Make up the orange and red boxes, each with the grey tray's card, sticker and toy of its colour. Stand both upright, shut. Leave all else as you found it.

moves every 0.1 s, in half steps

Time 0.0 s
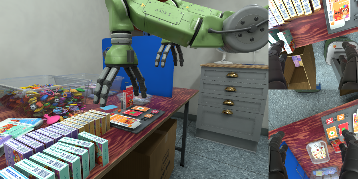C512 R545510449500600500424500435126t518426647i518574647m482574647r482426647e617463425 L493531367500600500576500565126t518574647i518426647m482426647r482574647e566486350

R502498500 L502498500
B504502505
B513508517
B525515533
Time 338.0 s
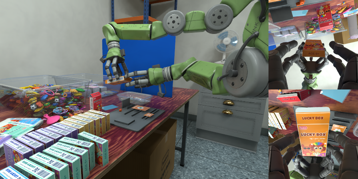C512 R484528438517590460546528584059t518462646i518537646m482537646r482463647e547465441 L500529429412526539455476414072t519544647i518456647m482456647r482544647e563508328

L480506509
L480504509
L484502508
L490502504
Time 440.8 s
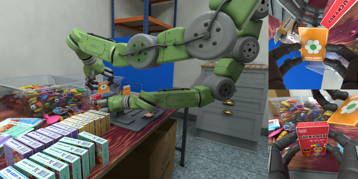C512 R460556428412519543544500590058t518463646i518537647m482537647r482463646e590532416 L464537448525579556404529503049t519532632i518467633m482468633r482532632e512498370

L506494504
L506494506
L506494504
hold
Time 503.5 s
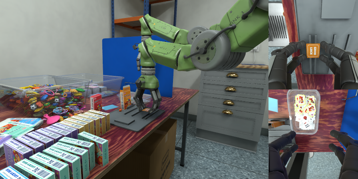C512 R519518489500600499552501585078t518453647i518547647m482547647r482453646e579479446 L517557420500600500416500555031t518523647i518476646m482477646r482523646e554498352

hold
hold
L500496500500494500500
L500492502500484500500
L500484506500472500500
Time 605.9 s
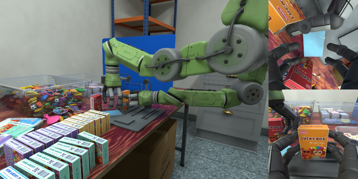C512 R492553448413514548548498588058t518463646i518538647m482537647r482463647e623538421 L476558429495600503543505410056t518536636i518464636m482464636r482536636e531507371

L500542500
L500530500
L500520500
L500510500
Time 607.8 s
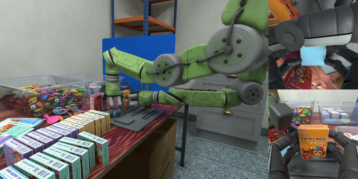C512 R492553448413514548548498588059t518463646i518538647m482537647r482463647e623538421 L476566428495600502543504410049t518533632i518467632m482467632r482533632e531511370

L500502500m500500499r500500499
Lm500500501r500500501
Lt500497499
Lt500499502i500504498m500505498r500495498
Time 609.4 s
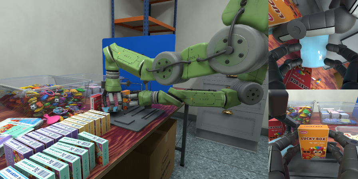C512 R492553448413514548548498588059t518463646i518538647m482537647r482463647e623538421 L476561428494600502543505410049t518533633i518468631m482468630r482533632e532509370

L502446496
L500440498
L500440498
L500438498494500502500
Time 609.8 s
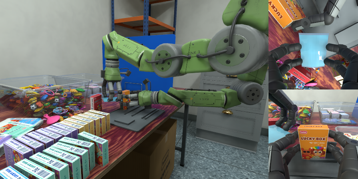C512 R492553448413514548548498588059t518463646i518538647m482537647r482463647e623538421 L476548427494600502543504410049t518533633i518468631m482468630r482532632e531504371

L502438500486498504500
L504442504476496509500
L504450506468496513500
L506462510464496513500
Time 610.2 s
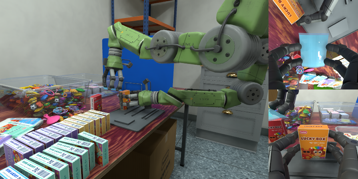C512 R492553448413514548548498588059t518463646i518538647m482537647r482463647e623538421 L476537428487598483545491411049t518533633i518468631m482469630r482532632e530494377

L510472514462494515500
L512484516462494515500
L512492516464496515500
L510498514468496513500
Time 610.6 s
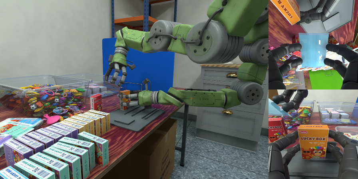C512 R492553449413514548548499588059t518463646i518538647m482537647r482463647e623538421 L478534431479588457550472418049t518533633i518468631m482469630r482532632e530485390

L508504512472496511500
L506506508482498510500
L506508504490500506500
L504504502
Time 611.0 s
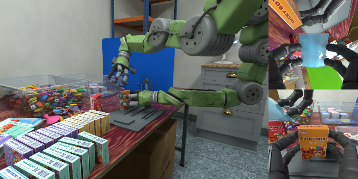C512 R492553449413514548548499588058t518463646i518538647m482537647r482463647e623538421 L479535433475580445553464423049t518533633i518468631m482469630r482532632e530481398

hold
hold
hold
hold
L502500498502502506500
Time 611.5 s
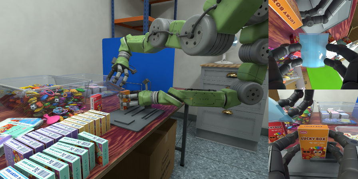C512 R492553449413514548548499588058t518463646i518538647m482537647r482463647e623538421 L479535433474580446553465423049t518533633i518468631m482469630r482532632e530481398

L504500498504506512500
L506500498506508516500
L506498500506508518500
L506500500506508516500
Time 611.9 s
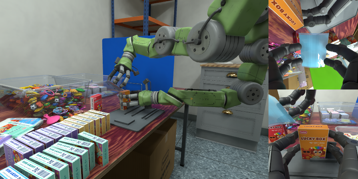C512 R492553448413514548548499588059t518463646i518538647m482537647r482463647e623538421 L479535433462578451552474419049t518533633i518468631m482469630r482532632e535488395

L504502500506508514500
hold
L502500500500502504500
hold
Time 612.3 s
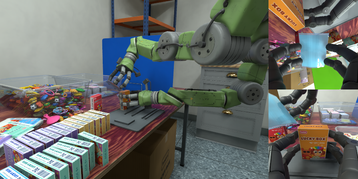C512 R492553449413514548548499588059t518463646i518538647m482537647r482463647e623538421 L479536434457577453551478417049t518533633i518468631m482469630r482532632e538493392

hold
hold
L498500500498504496500
L496500502498508494500
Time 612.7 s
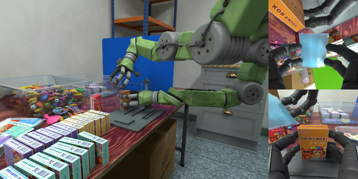C512 R492553449413514548548499588059t518463646i518538647m482537647r482463647e623538421 L479536434457577453549476416049t518533633i518468631m482469630r482532632e538493393

L498500502498506496500
L500502500
L502502500
hold
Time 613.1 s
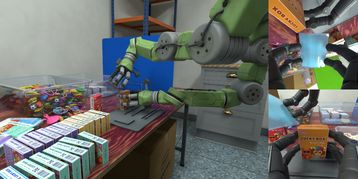C512 R492553449413514548548499588059t518463646i518538647m482537647r482463647e623538421 L479537434457577454547475415049t518533633i518468631m482469630r482532632e537493393

hold
hold
L502498500
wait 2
L502500498
hold
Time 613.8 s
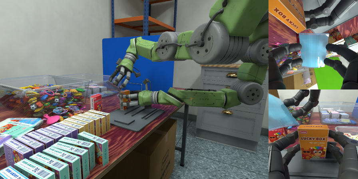C512 R492553449413514548548499588059t518463646i518538647m482537647r482463647e623538421 L479537435457577454547475415049t518533633i518468631m482469630r482532632e537493393

L502500500
hold
hold
hold
L502500498
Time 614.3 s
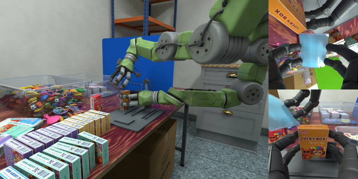C512 R492553449413514548548499588059t518463646i518538647m482537647r482463647e623538421 L479537435457577453547475415049t518533633i518468631m482469630r482532632e537493394

hold
hold
hold
L502500498
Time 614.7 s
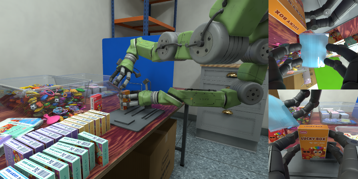C512 R492553449413514548548499588059t518463646i518538647m482537647r482463647e623538421 L479537435457577454547475415049t518533633i518468631m482469630r482532632e537493394

hold
hold
hold
L500498498
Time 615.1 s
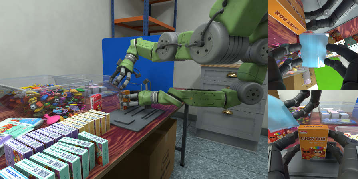C512 R492553449413514548548499588059t518463646i518538647m482537647r482463647e623538421 L480537435457577454547475415049t518533633i518468631m482469630r482532632e538493394

L500498500
hold
L500498500
L498498500
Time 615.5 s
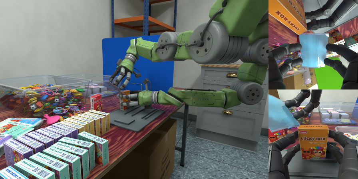C512 R492553449413514548548499588059t518463646i518538647m482537647r482463647e623538421 L479537435457577454547475415049t518533633i518468631m482469630r482532632e537492394

hold
hold
hold
hold
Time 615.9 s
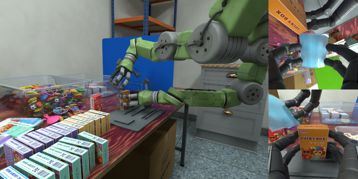C512 R492553449413514548548499588059t518463646i518538647m482537646r482463647e623538421 L479537435457577454547475415048t518533633i518469631m482469630r482533632e537492394

hold
hold
hold
hold
L502498496
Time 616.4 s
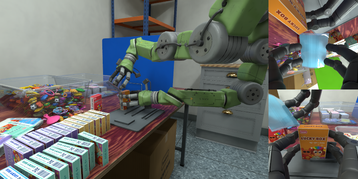C512 R492553449413514548548499588059t518463646i518538647m482537646r482463647e623538421 L479537435457577454547475415048t518533633i518469631m482469630r482533632e537492394

L504498496
L504498496
L502498496
L500496494
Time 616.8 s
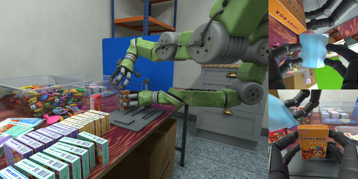C512 R492553449413514548548499588058t518463646i518538647m482537646r482463647e623538421 L479537435457577454547475415048t518533633i518469631m482469630r482532632e537493394

L496494494
L496492492
L494488492
L494484492
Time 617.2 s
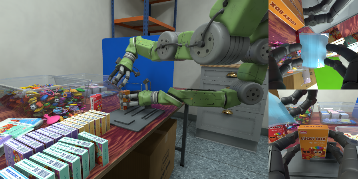C512 R492553449413514548548499588058t518463646i518538647m482537646r482463647e623538421 L478535434457577454547475415048t518533633i518469631m482469630r482532632e537492393

L492480492
L494482492
L496490496
hold
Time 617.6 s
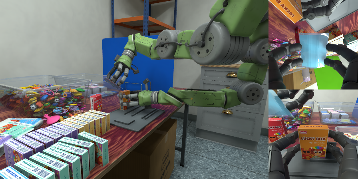C512 R492553449413514548548499588058t518463646i518538647m482537646r482463647e623538421 L477533433457577454547475415048t518533633i518469631m482469630r482532632e536491392

L500498498
hold
L500500498502500498500
L498502506506496496500
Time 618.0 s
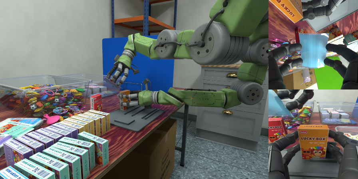C512 R492553449413514548548499588058t518463646i518538647m482537646r482463647e623538421 L477533433458578454547476415048t518533633i518469631m482469630r482532632e536491392

L494504514512492492500
L485508528520488485500
L479514539531484479500
L475518547537480475500
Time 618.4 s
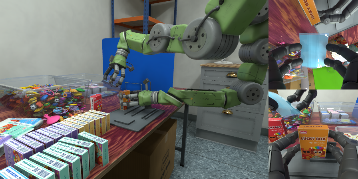C512 R492553449413514548548499588058t518463646i518538647m482537646r482463647e623538421 L474536440472589464554484417048t518533633i518469631m482469630r482532632e530486395

L475520551539480473500
L473518551541480471500
L473520549541478471500
L477528543537480475500
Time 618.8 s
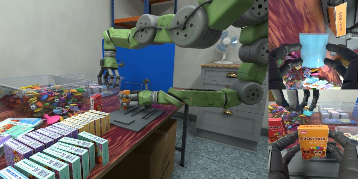C512 R492553449413514548548499588058t518463646i518538647m482537646r482463647e623538421 L468541452496599488564493424048t518533633i518469631m482469630r482532631e519479397

L481540536530484481500
L487556524522490489500
L494568512514496494500t500495497i500505498m500503499r500498499
L500572504i500503499m500501500r500501501
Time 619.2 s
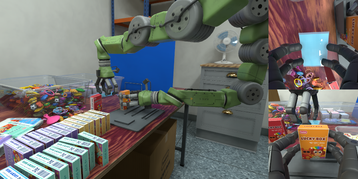C512 R492553448413514548548498588058t518463646i518538647m482537646r482463647e623538421 L466553457504600501569497427049t518535633i518469631m482471630r482526629e513480397

L502566500t500496497i500502499r500503501
L502556498i500502499m500500499
L504544498i500502499m500500499r500503500
L504532496
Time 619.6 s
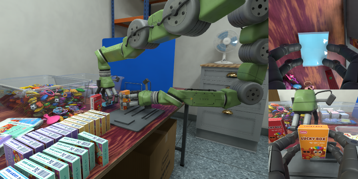C512 R492553449413514548548499588058t518463646i518538647m482537646r482463647e623538421 L467565457504600501568498427050t518534632i518468631m482470630r482529630e512482398

L504522496t500497499i500502499
L502512496i500502500m500500501
L502504496r500501501
hold
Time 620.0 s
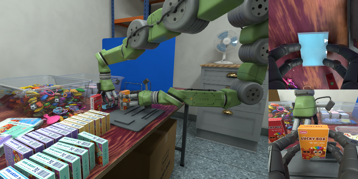C512 R492553449413514548548499588058t518463646i518538647m482537646r482463647e623538421 L467568457504600501568498427050t518533632i518467631m482469631r482530630e511483399

Lt500498499
Lm500500499
Li500502499r500501500
hold
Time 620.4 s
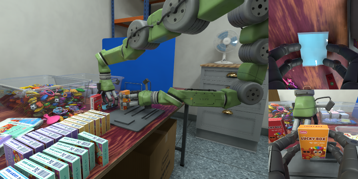C512 R492553449413514548548498588058t518463646i518538647m482537646r482463647e623538421 L467567457504600501568498427050t518533632i518467631m482469630r482530630e512483398

Lm500501500
L502500498t500498500i500502500m500500501r500501501e498488502
Lt500500502i500499503m500498503r500503504e494474506
Lt500502505i500497506m500495506r500506507e496472506
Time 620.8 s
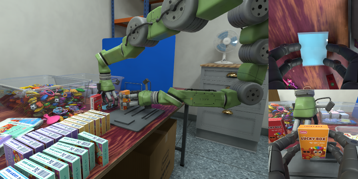C512 R492553449413514548548498588058t518463646i518538647m482537646r482463647e623538421 L467568457504600501568498427050t518533633i518467632m482468632r482531632e511480399

L504498496t500503505i500496506m500495506r500507507
Lt500502502m500496504r500507505
Lm500496503r500506504
Lt500500498m500495502r500506503
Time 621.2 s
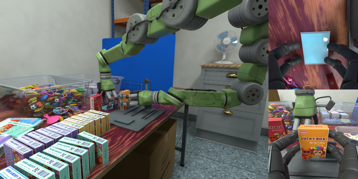C512 R492553448413514548548498588058t518463646i518538647m482537646r482463647e623538421 L467567457503600501568499427057t518537637i518464637m482466636r482534636e511478400

Lt500499497i500499500m500495502r500506503
Lt500498496i500499500m500495502r500507503
L504504496t500498498m500494502
L504502496m500494502r500508503
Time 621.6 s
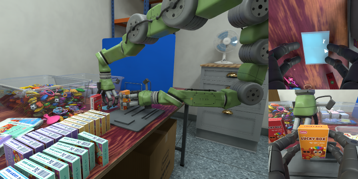C512 R492553448413514548548498588058t518463646i518538647m482537646r482463647e623538421 L466567457503600501568499427056t518535634i518463637m482463637r482537638e511478400

Lt500501502
L504502496t500502503
L504502496
L502500496t500501502r500503501e502516494
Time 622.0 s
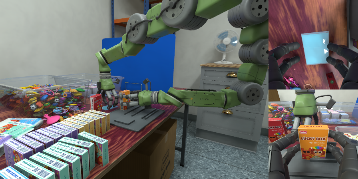C512 R492553448413514548548499588058t518463646i518538647m482537646r482463647e623538421 L467566457504600501568498427058t518537637i518463637m482461638r482540639e511478400

Lt500500501m500499500r500502500
Lr500501500
Lm500501500r500499500
Lr500499499
L502498496t500497496i500503496m500505495r500494495e500510498
